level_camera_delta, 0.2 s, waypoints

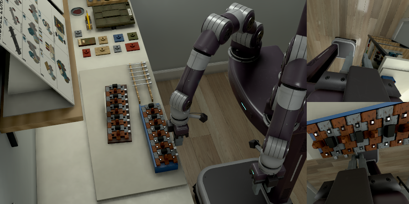R 92 1281 1020, 0 100 0, -21 0 98, 11. L 348 1187 748, 0 100 1, -98 0 -20, 30. Base. Camera 1331, 0 72 69, 100 0 0

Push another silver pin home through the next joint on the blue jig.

R489500498500500501489 L500500500 B500500500
